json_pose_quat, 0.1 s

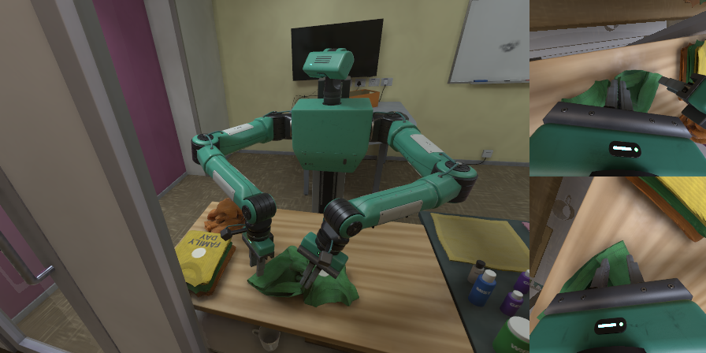R 697 -170 864, 9 -9 -99, -69 -72 0, 33. L 742 -15 897, 21 -38 -90, -35 -89 29, 3. Base. Camera 1184 41 1458, -83 -28 -48, -28 96 -7
{"right": {"position": [0.697, -0.170, 0.864], "rotation": [0.026, 0.925, -0.373, 0.062], "gripper": 0.033}, "left": {"position": [0.742, -0.015, 0.897], "rotation": [0.173, 0.963, -0.156, 0.137], "gripper": 0.003}, "base": [0.000, 0.000, 0.000]}

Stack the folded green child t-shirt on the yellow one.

{"right": {"position": [0.699, -0.167, 0.864], "rotation": [0.025, 0.929, -0.363, 0.062]}, "left": {"position": [0.742, -0.014, 0.894], "rotation": [0.186, 0.961, -0.153, 0.137], "gripper": 0.006}}
